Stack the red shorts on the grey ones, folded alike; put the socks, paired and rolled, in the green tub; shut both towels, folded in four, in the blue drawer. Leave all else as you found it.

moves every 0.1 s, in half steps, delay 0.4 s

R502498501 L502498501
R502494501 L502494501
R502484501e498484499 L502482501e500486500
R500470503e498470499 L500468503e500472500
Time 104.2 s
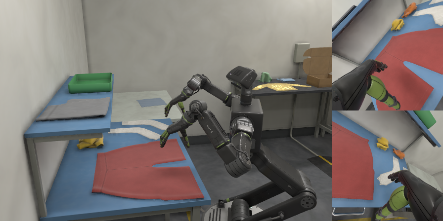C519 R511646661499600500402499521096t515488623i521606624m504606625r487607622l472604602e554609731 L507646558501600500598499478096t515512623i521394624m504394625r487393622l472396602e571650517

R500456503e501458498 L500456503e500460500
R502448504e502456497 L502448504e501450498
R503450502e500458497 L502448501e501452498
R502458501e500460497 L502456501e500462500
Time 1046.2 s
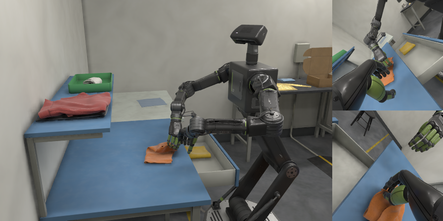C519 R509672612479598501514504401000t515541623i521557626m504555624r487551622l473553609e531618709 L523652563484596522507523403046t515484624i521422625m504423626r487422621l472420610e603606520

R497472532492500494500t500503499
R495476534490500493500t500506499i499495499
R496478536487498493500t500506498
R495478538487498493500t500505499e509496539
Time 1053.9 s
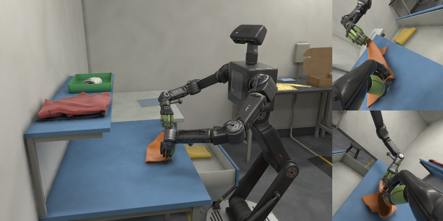C519 R502659648502591458515458410002t515538625i521556626m503555625r487550622l472551609e546623744 L500684594485598512495511401002t518453617i521436623m504434623r487430621l472427610e572624544

Lt499507503i500502500m500499501r500503500
Lt500506502i500500501m500499501
Lt500505501l500501500
Lt500504502i500499501m500500501
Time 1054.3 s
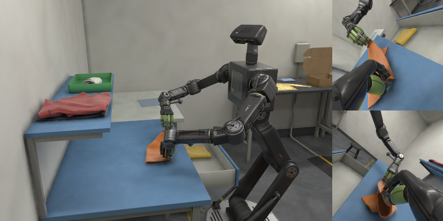C519 R502660648502591458515458410002t515538625i521556626m503555625r487550622l472551609e546623744 L500684595485598513495512401003t516455619i520437624m504437623r487437621l473435609e573625544

Lt500504501
Lr500501500l500501500
Lt500501500l500502500
Lr500501500
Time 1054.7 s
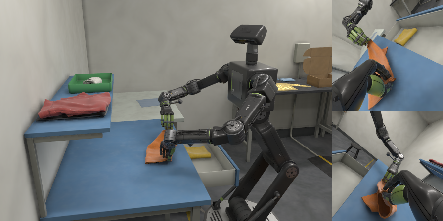C519 R502660648502591458515458410002t515538625i521556626m503555625r487550622l472551609e546623744 L500684595485598513495512401011t516463622i520438625m504436624r487440621l472438609e573625544

Lt500501501l501500500
L502498501t500500501i501503500m500503500r500499500l500498500
Lt500498500i500502500m500501500r500501500l500501500
L502496504t501491497i500506498m500503499r500502500
L502496504497500500500t501485495i500509497m500504499r500503500l500503500
L500496503493498500500
L500496503490498500500
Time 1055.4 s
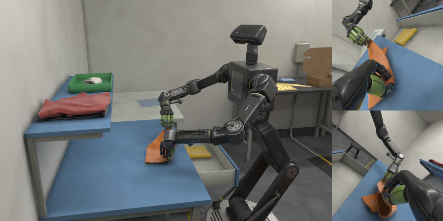C519 R502660648502591458515458410002t515538625i521556626m503555625r487550622l472551609e546623744 L500684595485598513495512401014t515467624i521439625m504437625r487441621l472438609e573625544

L503496502490500500500l500501500
L503494502t500491497m500502499r500501500
Li499507498
L503496500l500501500
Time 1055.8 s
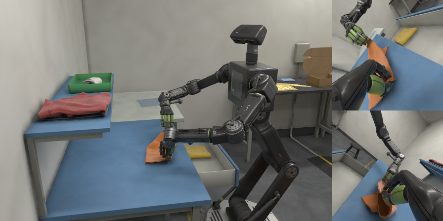C519 R502660648502591458515458410002t515538625i521556626m503555625r487550622l472551609e546623744 L500684596485598509496509400004t516460622i521442625m504440624r487443621l472441609e572624544

L503496500t500491497
Lr500501500
Lt501490497m501502500
Li500508498
L502496501500498500500m500503499l500501500
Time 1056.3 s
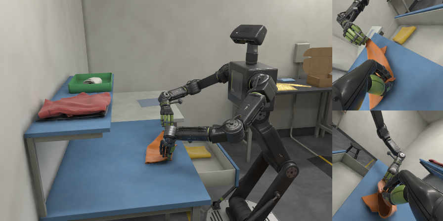C519 R502660648502591458515458410002t515538625i521556626m503555625r487550622l472551609e546623744 L500683596485599506496506400004t516460623i521442625m504441624r487444621l472442609e572623544

L503484500504498498500t501490496m500503499r500501500
L504470498508498499500t500489496i499509497l500502500e499488492
L505464496511498498500m500503499
L507464497512498497500r500501500
L507466497515498496500
L508466496516496494500t501489496
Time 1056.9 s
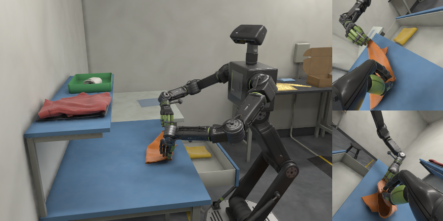C519 R502660648502591458515458410002t515538625i521556626m503555625r487550622l472551609e546623744 L500682596485599507497507400003t516460623i521442625m504441624r487445621l472444609e572623543

L508466496516496494500
L510468497514498495500
L507480497507498497500
L503492500503498500500
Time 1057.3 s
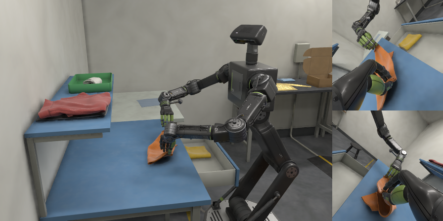C519 R502659648502591458515458410002t515538625i521556626m503555625r487550622l472551609e546623744 L501674595488598518499518402003t516459623i521442625m504442625r487447621l472445609e573621541

hold
hold
hold
L502508501493500500500t501491497i500508497
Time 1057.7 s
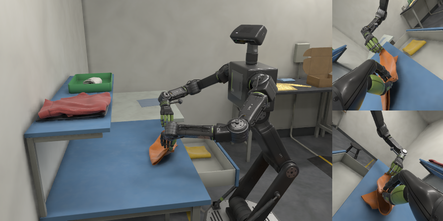C519 R502659648502591458515458410002t515538625i521556626m503555625r487550622l472551609e546623744 L502669595490596525502526403002t516459623i521442625m504442625r487447621l472445609e575621539

L502518501487500501500t500494498i500507498m500502499
L500520500484500501500t500497499i500505499m500501500
L500520500484500501500t500498500
L502520501484500501500t500499500i500504499
L502520501484500501500r500501500
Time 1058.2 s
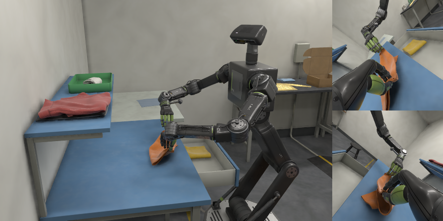C519 R502660648502591458515458410002t515538625i521556626m503555625r487550622l472551609e546623744 L502669595490597524502524403002t516459623i521442625m504442625r487447621l472445609e575621539

L502512501l500501500
Lt500498500
L503498500t500499500
hold
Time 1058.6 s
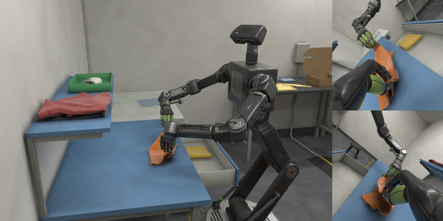C519 R502660648502591458515458410002t515538625i521556626m503555625r487550622l472551609e546623744 L502674594490598514502514401004t516461624i521442626m504442625r487447621l472445609e574620540

Lr500501500
hold
hold
Lr500499500
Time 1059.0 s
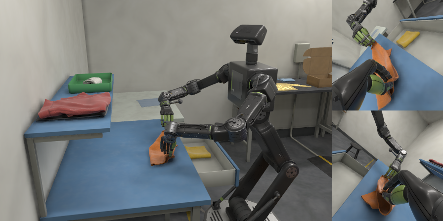C519 R502659648502591458515458410002t515538625i521556626m503555625r487550622l472551609e546623744 L502676594489599509502509400005t516462624i521442626m504442625r487448621l472446609e573620541

Lt499500500i500501500r500497500l500498500
Lt500503500i500499500m500499501r500493500l500494500
Lt500504500i500498500m500498501r500492500
Lm500498500l500494500
Lt500502500
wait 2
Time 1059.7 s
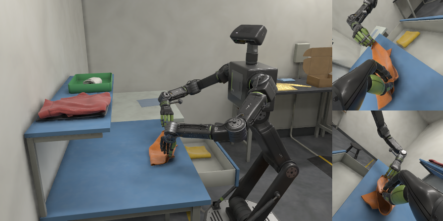C519 R502660648502591458515458410002t515538625i521556626m503555625r487550622l472551609e546623744 L502676594489599509502509400007t515464625i521442626m504442625r487444621l472443609e573620541

hold
Lt500498500i500501500m500501500r500501500l501501500
Lt500495499i499504499r500506500l501506500
Lt501489497i499506498m500502499
Lt501486495i499508497m500503499r500506500l500505500
Lt501487495i500508497
Lm501503499
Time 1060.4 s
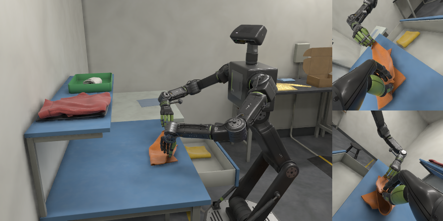C519 R502660648502591458515458410002t515538625i521556626m503555625r487550622l472551609e546623744 L502676594489599509502509400010t515466624i521441626m504441625r487440621l472439609e573620541

Lt501488496
hold
hold
Ll500501500
hold
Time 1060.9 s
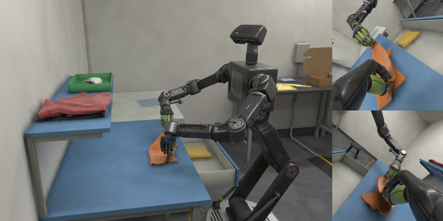C519 R502660648502591458515458410002t515538625i521556626m503555625r487550622l472551609e546623744 L502676594489599509502509400002t516460623i521443625m504443624r487447621l472444609e573620541

hold
R495496504498502496500 L506482499507496497500
R491494506496504492500 L507466497517492493500
R491490506497506490500 L508460496523488492500
R493488507497506490500 L508460496523488492500i499509497e512494487
R491486509496506492500 L510460497520488492500
R494486508496506492500 L508462496520488492500r500501500
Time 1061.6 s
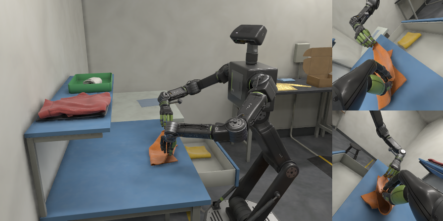C519 R501659649504590457513457411002t515538625i521556626m503555625r487550622l472551609e546623744 L502674594491599512504513401002t516460623i521443625m505443624r487447621l472445609e574620540

R495482506496506492500 L508462499523490492500
R495482506497506490500 L510462497523490492500t501489496
R496480505497506490500 L510462497521488491500
R498478503496506492500 L508460499521488491500m500503499
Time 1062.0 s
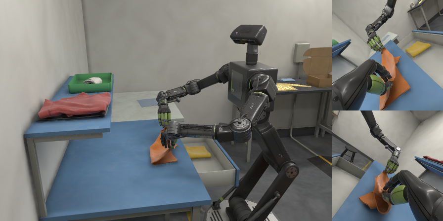C519 R499657650508589454506454412002t514538625i521555626m503555625r487550622l472551609e546623744 L504666594495596528515528405001t515459623i521442625m505443624r487447621l472445609e577619537

R500478503496508492500 L508462499521488491500
R500478503495508489500 L508462499519488491500
R502474504493512485500 L507462500517488490500
R502470504492514484500 L507462500517486487500t502489496
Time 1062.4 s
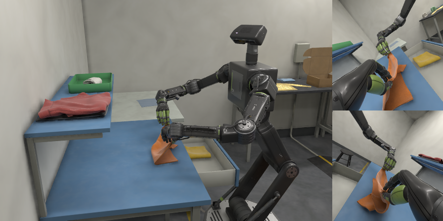C519 R498654651512587452499452412002t514538625i521555626m503555625r487550622l472551609e546623745 L505659594498591542523541412001t515459623i521442625m505443624r487448621l472445609e581620535

R505468504490516483500 L509462501516484484500
R506466502491516481500 L508462499514484483500e515488486
R509462501491514481500 L507462500513486485500e515486486
R510458503488514482500 L507462500515486486500
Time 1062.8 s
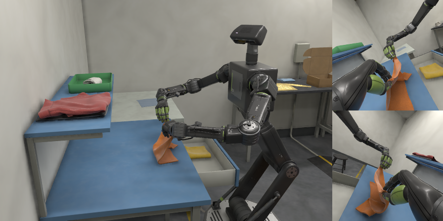C519 R498648651516583447487448415002t514538625i521555626m503556625r487550622l472551609e547622747 L506649594500583556536552423001t515458623i521442626m504443625r487448621l472445609e585620532

R509458504488516482500 L509462501515484486500l500501500
R509456504491516481500 L510462500515484486500
R509456504491516481500 L510460500515486486500
R510456503490516483500 L510460500516486484500
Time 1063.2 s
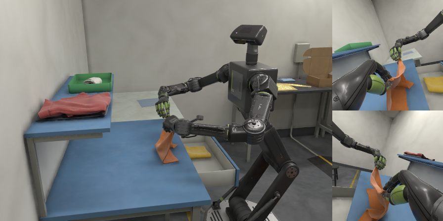C519 R499640651521577439470445422002t514538625i521555626m503556625r487550622l472551609e549620751 L508641594502577564551554433001t514458623i521442626m504443625r487448621l472445609e589618529

R510458503490516483500 L509460501514484483500
R509458504491516481500 L509458501513484485500
R509458504490514480500 L512456501515484486500
R510456503488514482500 L512458501515486486500
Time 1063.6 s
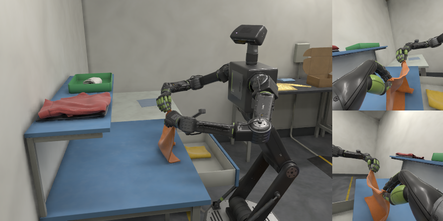C519 R501631652523569431454445430002t514539625i521555626m503556625r487550622l472551609e552618755 L509632594502569573564555446001t514458623i521442626m504443625r487448621l472446609e594616526

R510456503490516483500 L512456501515486486500
R512454504490516483500e506456522 L512454501515484486500
R512454504490516483500e506450522 L513456502513484485500
R512458504490514483500e506456516 L513458502512486487500
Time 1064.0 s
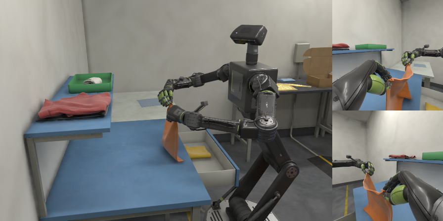C519 R503621652524560424439448440002t514539625i521555626m503556625r487550622l472551609e554614760 L511623594501560580576551461001t514458623i521442625m504442625r487448621l472446609e599613523

R508474503494508488500e503474510 L509472501509492491500e514492495
Re500492503
hold
hold
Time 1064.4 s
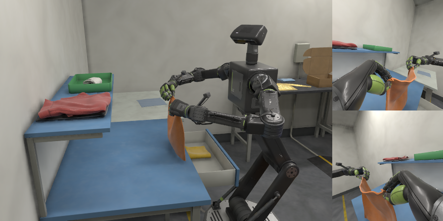C519 R505612652522551417426453452002t514539625i521555626m503556625r487550622l472551609e557605765 L513614595497551586585546475001t513458623i521442625m504442625r487448621l472446609e604608521

hold
R504496501
L504496501
L504496501
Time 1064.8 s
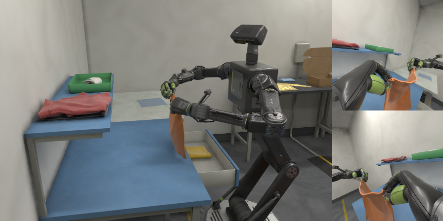C519 R505610652522549415423456455002t514539625i521555626m503556625r487550622l472551609e557602766 L513612595496549587587544479001t513458623i521442625m504442625r487448621l472446609e605607520

hold
hold
hold
hold
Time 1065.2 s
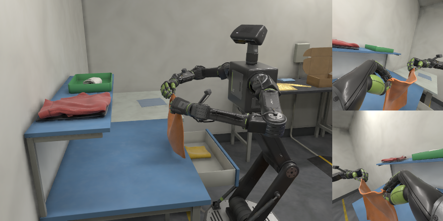C519 R505609652522549415423455454002t514539625i521555626m503556625r487550622l472551609e557602766 L514611595496549587587544479001t513458623i521442625m504442625r487448621l472446609e605607520

hold
hold
hold
hold
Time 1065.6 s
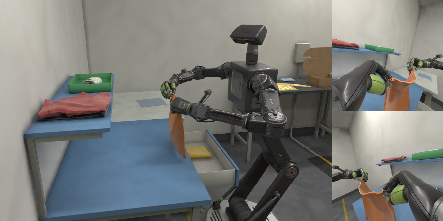C519 R505609652522549415423455454002t514539625i521555626m503556625r487550622l472551609e557602766 L514611595496549587587544479001t513458623i521442625m504442625r487448621l472446609e606606520

hold
hold
hold
hold
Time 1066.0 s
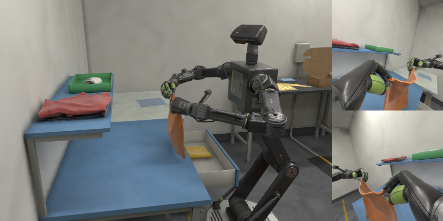C519 R505609652522549415423455454002t514539625i521555626m503556625r487550622l472551609e557602766 L514611595496549587587544479001t513458623i521442625m504442625r487448621l472446609e606606520

hold
hold
hold
hold
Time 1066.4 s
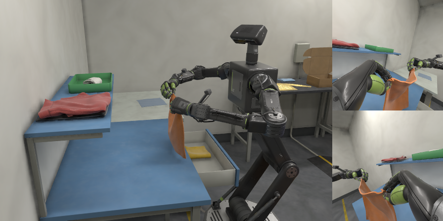C519 R505609652522549415423455454002t514539625i521555626m503556625r487550622l472551609e557602766 L514611595496549587587544479001t513458623i521442625m504442625r487448621l472446609e606606520

hold
hold
hold
hold
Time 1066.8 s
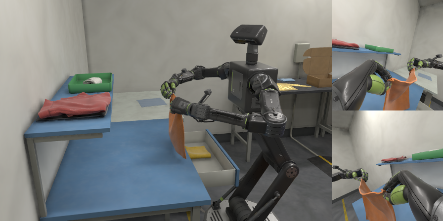C519 R505609652522549415423455454002t514539625i521555626m503556625r487550622l472551609e557602766 L514611595496549587587544479001t513458623i521442625m504442625r487448621l472446609e606607520

hold
hold
hold
hold
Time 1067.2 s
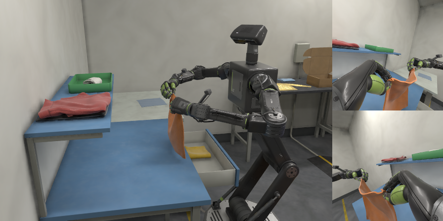C519 R505609652522549415423455454002t514539625i521555626m503556625r487550622l472551609e557602766 L514611595496549587587544479001t513458623i521442625m504442625r487448621l472446609e606607520

hold
R500500500502500501500 L500500500
R489512502504498505500 L490510497496502505500
R476522502504494508500 L479522492493506507500
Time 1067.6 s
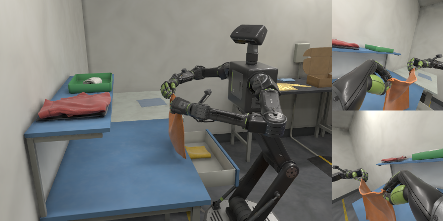C519 R505609652522549415423455454002t514539625i521555626m503556625r487550622l472551609e557602766 L514611595496549587587544479001t513458623i521442625m504442625r487448621l472446609e606607520

R469528502504492508500 L471528492493508507500
R468526499504494508500 L470528493495506506500
R471526499 L472526495498504503500
R474528498 L474524496
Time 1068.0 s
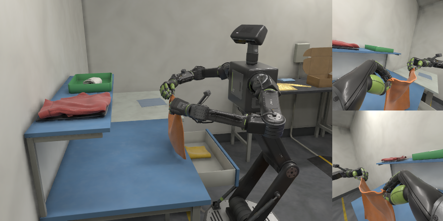C519 R504611652522550416424455453002t514539625i521555626m503556625r487550622l472551609e556602766 L513612594496550586586545478001t513458623i521442625m504442625r487448621l472446609e604608520

R472526497 L472524497
R471526496 L471526496
R471528496 L469528495
R471528496 L469528495
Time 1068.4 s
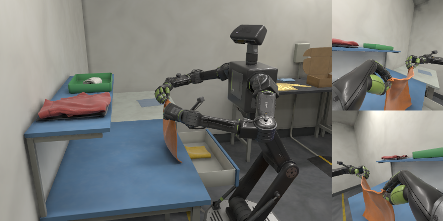C519 R496618652523554419428453449002t514539625i521555626m503555625r487550622l472551609e553608761 L505620592499553585583547472001t513458623i521442625m504442625r487448621l472446609e598613524

R471528496 L472528497
R472528497 L472528497
R472528497 L472528497
R472528497 L472528495499498502500
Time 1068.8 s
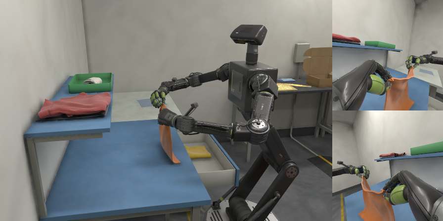C519 R489624651523553419428452449002t514539625i521555626m503555625r487550622l472551609e550612756 L498626591499553585583547471001t513458623i521442625m504442625r487448621l472446609e592617528

R472528497 L472528495
R472528497 L472528497e466506523
R474528496 L472528497
R474528496 L472526497
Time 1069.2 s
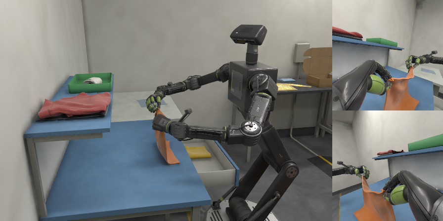C519 R483630650523553418428452449002t514539625i521555626m503555625r487550622l472551609e547617751 L492632591499553585583547471001t513458623i521442625m504442625r487448621l472446609e586621532

R472528497 L474528496
R472528497 L472528495
R472528497 L471528496
R472528497 L472528497
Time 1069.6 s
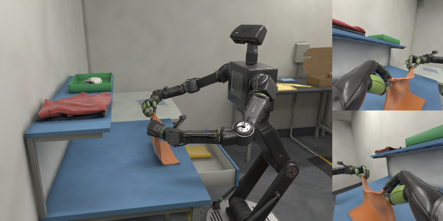C519 R477637649523553418428453449002t514539625i521555626m503555625r487550622l472551609e544620744 L486639589498554584583548472001t513458623i521442625m504442625r487448621l472446609e580623537

R472528497 L472528497
R475526497 L475526497
R485516497 L486514499
hold
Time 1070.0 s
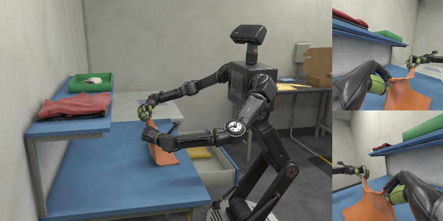C519 R469645648523553418428453449002t514539625i521555626m503555625r487550622l472551609e541623736 L478647588498554584583548472001t513458623i521442625m504442625r487448621l472446609e573625544

R504496501500500503500
hold
R503498502500500500500 L504498501
hold
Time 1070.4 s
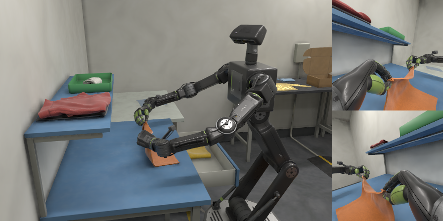C519 R464650647523553418428453449002t514539625i521555626m503555625r487550622l472551609e538624728 L473652588498554584583548472001t513458623i521442625m504442625r487448621l472446609e565624552

hold
hold
hold
hold
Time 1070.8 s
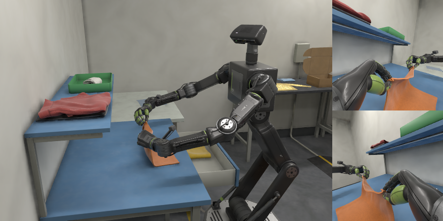C519 R465650648522554419429452449002t514539625i521555626m503555625r487550622l472551609e538624728 L473652587498554584583548472001t513458623i521442625m504442625r487448621l472446609e565624552

hold
R518500506504494505500 L521500505493506503500
R535504510507490510500 L537504510486512505500
R541506512509488511500 L543506512483514507500
R539506514508488513500 L542506510483514507500
R536508511508488513500 L537506510483514507500e515492479
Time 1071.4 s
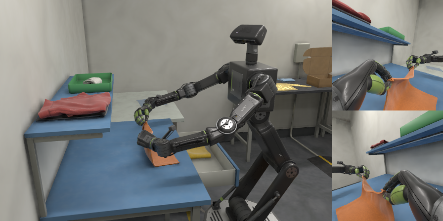C519 R465650648522554419429452449002t514539625i521555626m503555625r487550622l472551609e538624728 L473652587498554584583548472001t513458623i521442625m504442625r487448621l472446609e565624552

R534508507509488511500 L535506510484514506500
R533508506511488513500 L533506509485514507500
R531508505509488514500 L531508508486514509500
R529508504507486515500 L530508507485514511500
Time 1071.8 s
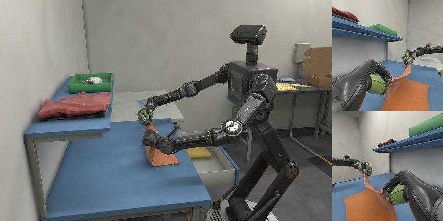C519 R472652650524560424437450440002t514538625i521555626m503556625r487550622l472551609e541624734 L482654589503563577577547458001t514458623i521442625m504442625r487448621l472446609e571625546

R528508503507486515500 L527508507486514509500
R526508504509486514500 L525508506487514511500
R525510503509486514500 L525510506487514511500
R523510502508486516500 L524510505486514512500
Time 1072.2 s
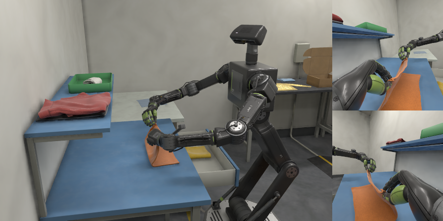C519 R479654652524568431448449432002t514538625i521555626m503555625r487550622l472551609e543624739 L488656591507572569570546445001t514458623i521442625m504443625r487448621l472446609e574624542

R524510500508486516500 L524510505486514512500
R525510503508486516500 L523510506487514511500
R525510503507486515500 L523512506487514511500
R522512504508486513500 L523512506486516512500
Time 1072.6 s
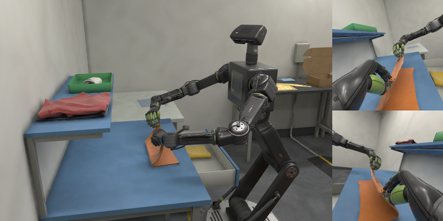C519 R484657653523575438461448424002t515538625i521555626m503555625r487550622l472551609e544624740 L494659591507580560559545433001t514459623i521442625m504443625r487448621l472446609e576623540

R522514504509486514500 L523514506486514512500
R520514502508488516500 L521516505486514509500
R522518504508488516500 L524516505486514509500
R522518504508486516500 L521516505486514512500e502494494
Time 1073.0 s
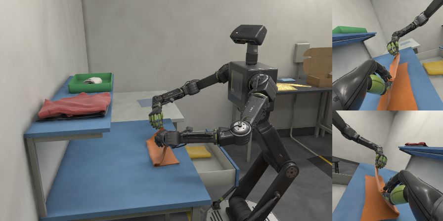C519 R489660653520581444476449417002t515538625i521555626m503555625r487550622l472551609e544623742 L498662592506586551548542423001t515459623i521442625m504443624r487448621l472446609e578623539

R521518505508486516500 L521520505486514512500
R521520505509486514500 L521520505487514511500
R518520506508488513500 L519520504487514511500
R512510504504492508500
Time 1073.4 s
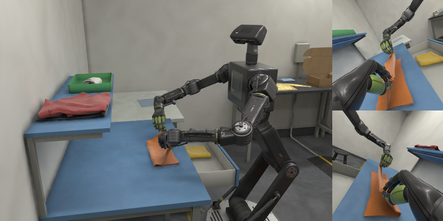C519 R492664654516586451488452413002t515538625i521555626m503555625r487550622l472551609e545623743 L502666593504590542537538415001t515459623i521442625m504444624r487448621l472446609e579623538

L504502501
hold
Rt500499500i500502500r500506500l500505500
Rt500498500
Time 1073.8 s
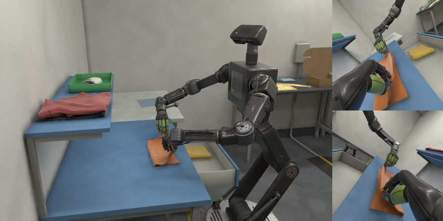C519 R497669655509591459504458409003t515538625i521556626m503555625r487550622l472551609e545623744 L507671593499595532523531408001t515459623i521442625m504444624r487448621l472446609e581623536

Rr500506500
R501498498l500504500
hold
hold
